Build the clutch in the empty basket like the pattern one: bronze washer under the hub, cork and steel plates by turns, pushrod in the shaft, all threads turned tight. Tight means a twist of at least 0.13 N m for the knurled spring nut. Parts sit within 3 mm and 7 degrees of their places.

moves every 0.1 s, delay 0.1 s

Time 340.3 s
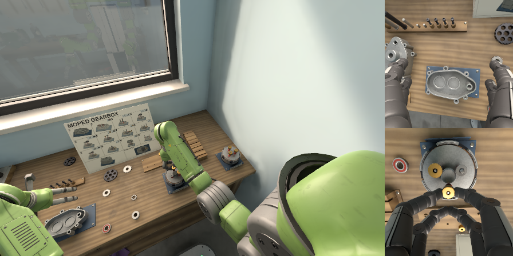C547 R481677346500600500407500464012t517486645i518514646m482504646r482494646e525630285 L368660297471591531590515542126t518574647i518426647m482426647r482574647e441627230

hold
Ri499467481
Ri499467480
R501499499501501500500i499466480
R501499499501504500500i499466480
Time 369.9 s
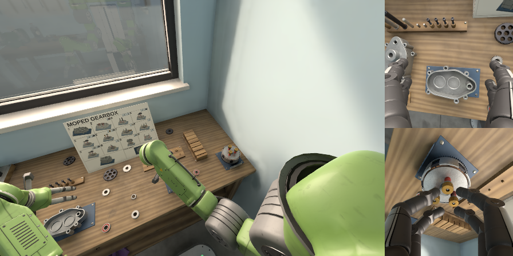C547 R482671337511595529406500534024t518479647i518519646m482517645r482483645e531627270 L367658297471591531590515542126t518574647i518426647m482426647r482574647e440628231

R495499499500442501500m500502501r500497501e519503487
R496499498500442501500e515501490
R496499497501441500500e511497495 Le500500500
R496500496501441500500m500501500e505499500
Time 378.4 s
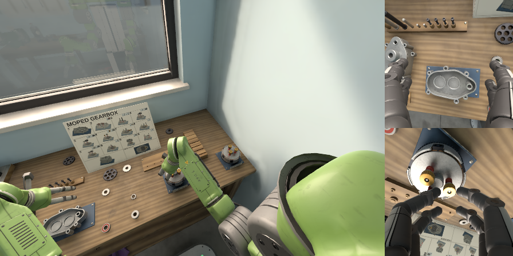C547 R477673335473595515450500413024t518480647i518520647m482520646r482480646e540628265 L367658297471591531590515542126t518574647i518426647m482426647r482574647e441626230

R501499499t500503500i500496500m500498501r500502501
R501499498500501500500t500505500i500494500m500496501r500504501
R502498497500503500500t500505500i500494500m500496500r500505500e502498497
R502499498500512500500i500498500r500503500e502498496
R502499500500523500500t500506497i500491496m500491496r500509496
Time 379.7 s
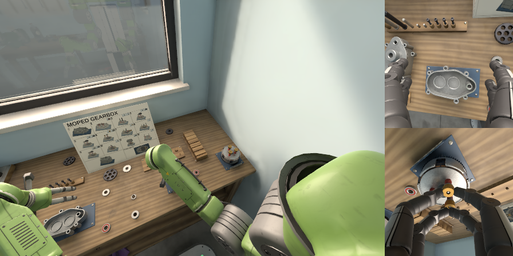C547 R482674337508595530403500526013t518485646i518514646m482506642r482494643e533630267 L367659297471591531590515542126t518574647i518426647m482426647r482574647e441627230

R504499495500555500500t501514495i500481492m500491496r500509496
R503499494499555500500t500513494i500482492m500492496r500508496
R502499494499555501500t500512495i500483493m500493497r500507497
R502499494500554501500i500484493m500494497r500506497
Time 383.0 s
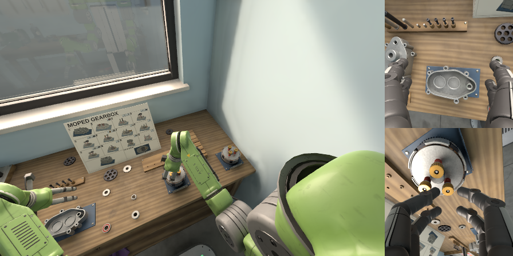C547 R477673333469595497507499400027t519479647i518521647m482521646r482479646e538627269 L367659297471591531590515542126t518574647i518426647m482426647r482574647e441628230

R503500494501443500500
R503500495503446498500
R503503494507455494500e487491509
R502504494513465492500e491501497
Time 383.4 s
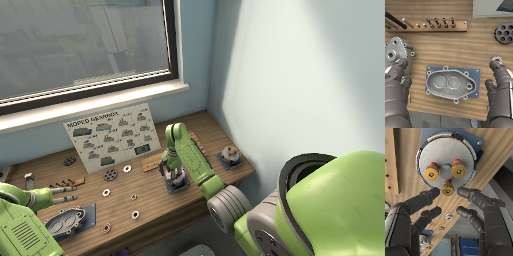C547 R478673330481596479576500435027t519479647i518521647m482521646r482479646e532622278 L367659297471591531590515542126t518574647i518426647m482426647r482574647e441628230

R503506494516471492500e498505487
R503506495517475493500e502504484
R503504496512482495500e503505487
R502502498507490497500e502506493 Le500497500
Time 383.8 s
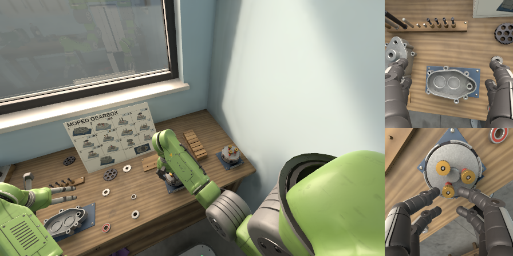C547 R480675329498600496596500471027t519479647i518521647m482521646r482479646e531622274 L368658297471591531590515542126t518574647i518426647m482426647r482574647e441627230

R501501500
R501501500501499500500
hold
hold
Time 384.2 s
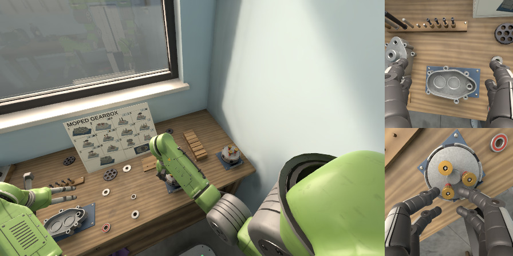C547 R480676329500600500597500476027t519479647i518521647m482521646r482479646e532624272 L367658297471591531590515542126t518574647i518426647m482426647r482574647e441627230

R500499499t500503500i500496499m500498500r500502500
Rt500505500i500494499m500496500r500504500
Rt500505500i500494500m500496500
Rt500505500i500495500m500496500r500504500
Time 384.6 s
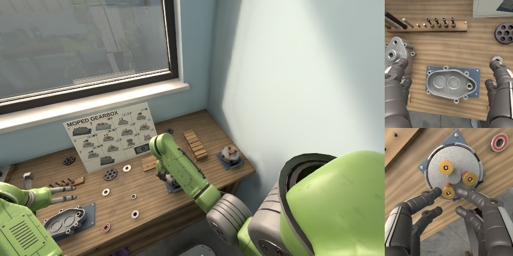C547 R480676329500600500597500476018t519483647i518517646m482518646r482482646e531624272 L367658297471591531590515542126t518574647i518426647m482426647r482574647e441627230

Rt500505500i500499500m500496500r500504500
Rt499500500i500501500m500496501r500504501
Rm500496500r500504500
Rt500499499m500495500r500505500
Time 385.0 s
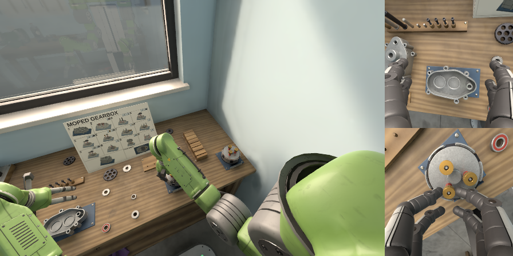C547 R480675329500600500597500476017t518484647i518517647m482514647r482486647e532624272 L367658297471591531590515542126t518574647i518426647m482426647r482574647e441627230

Rm500494500r500506500
Ri500499500m500495500
Rm500494500r500505500
Rt500501500i500497499m500498499r500502499
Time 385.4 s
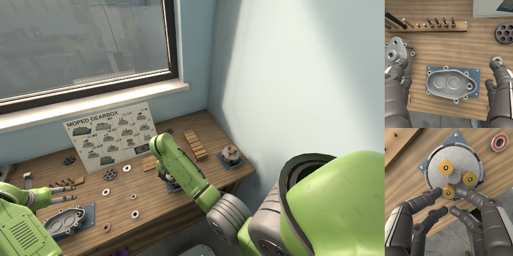C547 R480676329500600500597500476018t519483647i518517647m482508647r482491647e532624272 L367658297471591531590515542126t518574647i518426647m482426647r482574647e441627230

Rt500511496i500484494m500486493r500514493
Rt500520491i500472486m500474484r500526484
Rt500525487i500465480m500468478r500532478
R500498500500501500500t500524488r500531479
R500498500500504500500t500523488r500531480
R500498499500508501500
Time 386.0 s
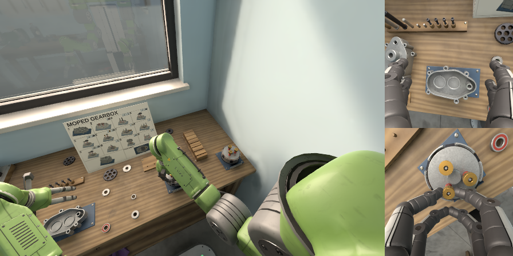C547 R480676329500600500597500475012t518486646i518514646m482504645r482495645e531624272 L367658297471591531590515542126t518574647i518426647m482426647r482574647e441627230

R499498499500510501500
R499499499500511500500t500517492i500474487m500476486r500524486
R499498500500511500500t500510496i500483493m500485493r500515493
R499498500501510500500i500484493m500486493r500514493
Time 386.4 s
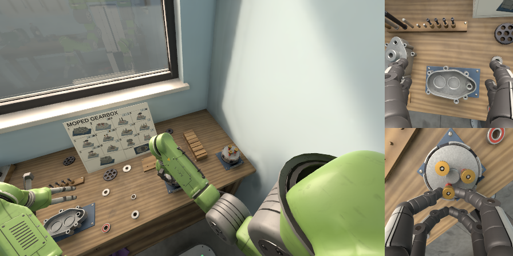C547 R479676329500600500592500461013t518486646i518514646m482504645r482495645e531624273 L367658297471591531590515542126t518574647i518426647m482426647r482574647e441627230

Ri500483493r500515493
Rt500511495m500484492r500516492
R501499499500500500500t500513495i500480492m500482491r500518491
Rt501515493i500477489m500479488r500521488
R501499499500501500500t501519491i500472485m500474484r500526484
R500499499500504500500t501521489i500469483m500472481r500529482
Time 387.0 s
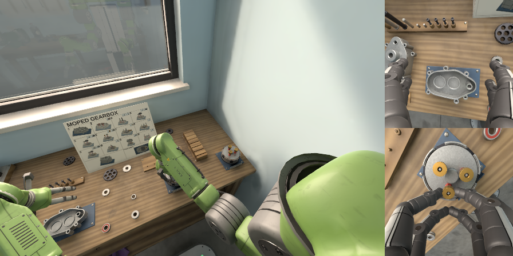C547 R479676329500600500589500455013t518485646i518514646m482505646r482494645e531625273 L367658297471591531590515542126t518574647i518426647m482426647r482574647e441627230

R499499500500508500500t500523488i500467481m500469479r500531480
R499499500500510500500
R500498500500510500500
R499498500500510500500
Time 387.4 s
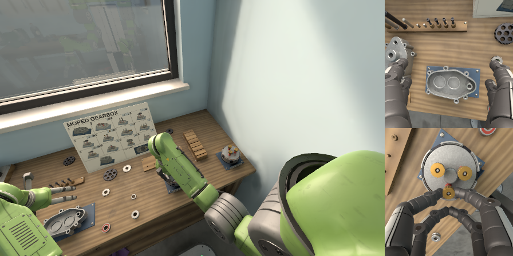C547 R478676329500600500584500445012t517486646i518514646m482504645r482495645e530625273 L367658297471591531590515542126t518574647i518426647m482426647r482574647e441627230

R499499500501509500500
R500499499501506500500
hold
hold
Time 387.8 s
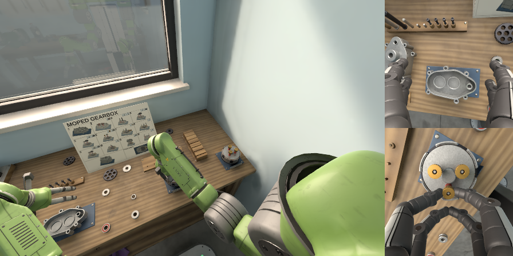C547 R478676329500600500578500437012t517486646i518514646m482504645r482495645e530626274 L367658297471591531590515542126t518574647i518426647m482426647r482574647e441627230

R500498500500504500500
R500498500500508500500i499467481
R500499500500509500500i499467481
R500499500500510500500i499467481
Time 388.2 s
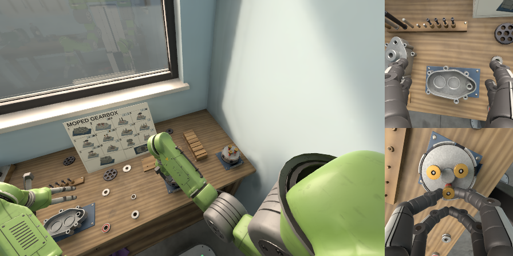C547 R478676330500600500573500432012t517486646i518514646m482504645r482495645e530626274 L367658297471591531590515542126t518574647i518426647m482426647r482574647e441627230

R500498500500510500500i498467481
R500498500500509500500i498467481
R500499500501506500500i498467481
Ri498467481
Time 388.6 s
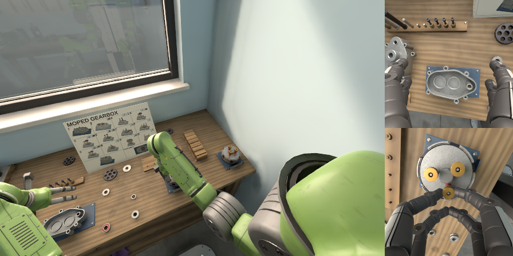C547 R477676330500600500564500423012t517486646i518514646m482504645r482495645e529626275 L367658297471591531590515542126t518574647i518426647m482426647r482574647e441627230

Rt502522489i498466481
Ri498467481
R501499499500501500500i498467481
R500498500500505500500i497467481
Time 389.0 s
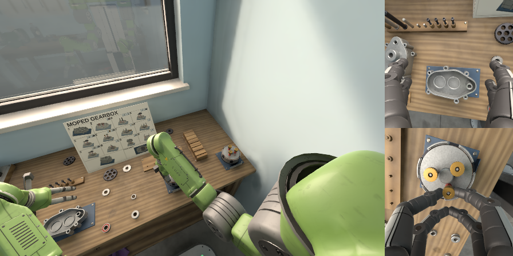C547 R477676330500600500563500423012t518486646i518514646m482504645r482495645e529627275 L367658297471591531590515542126t518574647i518426647m482426647r482574647e441627230

R500499500500508500500i497467481
R500499500500509500500i497467481
R500498500500510500500i497467481
R500498501500510500500i497467481
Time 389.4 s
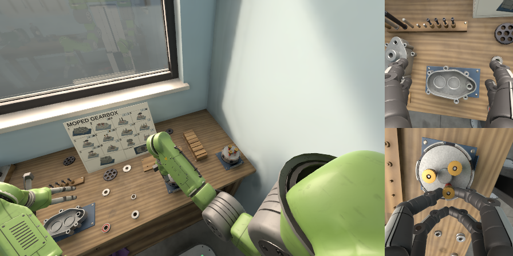C547 R477676330500600500555500416012t518486646i518514646m482504645r482495645e529627275 L367658297471591531590515542126t518574647i518426647m482426647r482574647e441627230

R500499501500510501500i497467481
Ri497467481
Ri497467481
Ri497467481
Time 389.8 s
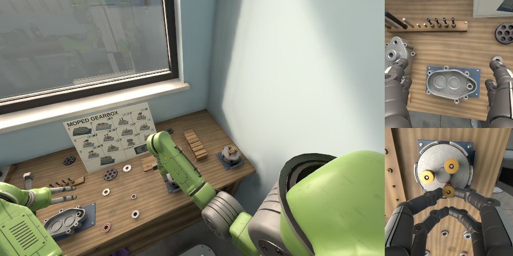C547 R476676331499600500546500411012t518486646i518514646m482504645r482495645e529628276 L368658297471591531590515542126t518574647i518426647m482426647r482574647e441627230

Ri497467481
Rt501517492i498474487m500476486r500524486
Rt500506498i499491497m500491496r500509496
Rt500499500i500501500m500501500r500499500
Rt500499500i500501500r500499500
Rt500498500i500501500m500501500r500499500
Rt500498500i500501500m500502500r500498500
Rt500494500i500505500m500507500r500493500
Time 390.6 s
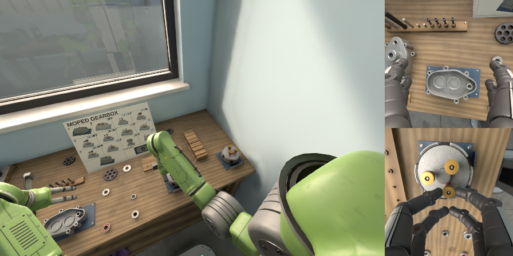C547 R476675331500600500546500411017t518484646i518517647m482507646r482492646e528628276 L367658297471591531590515542126t518574647i518426647m482426647r482574647e441627230

R501499499500498500500i500506499m500513500r500488500
R502499498500495500500t500497500
R503500497500485500500t500501500i500501500
R503500496500476500500m500504501r500497501
